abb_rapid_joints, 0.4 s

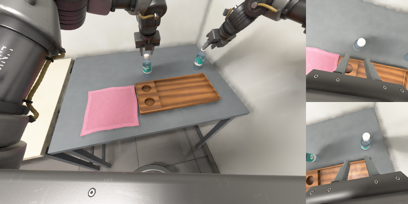R joints 106 34 -102 74 -62 -2 -62, 737 -288 232, 53 13 -84, 23 -97 0, 43. L joints 116 -8 -125 61 -64 17 -6, 694 47 221, 40 9 -91, 23 -97 0, 43. Torso joints 686. Base. Camera 120 1 572, 58 1 -81, 2 -100 0
T_ROB_R: MoveAbsJ [106.4,34.0,-101.9,73.9,-61.6,-1.5,-61.6], vmax, fine, tool0;
T_ROB_R: g_MoveTo 43.0;
T_ROB_L: MoveAbsJ [115.7,-7.7,-125.4,61.2,-64.2,16.8,-6.3], vmax, fine, tool0;
T_ROB_L: g_MoveTo 43.0;
Set_torso [685.8];
Set_base [0.0,0.0,0.0];

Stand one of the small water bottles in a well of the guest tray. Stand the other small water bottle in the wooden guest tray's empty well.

T_ROB_R: MoveAbsJ [107.3,35.7,-101.3,78.0,-62.5,-2.8,-59.7], vmax, fine, tool0;
T_ROB_L: MoveAbsJ [117.3,-6.4,-123.8,65.6,-64.9,15.0,-4.1], vmax, fine, tool0;
Set_base [33.2,0.0,0.0];
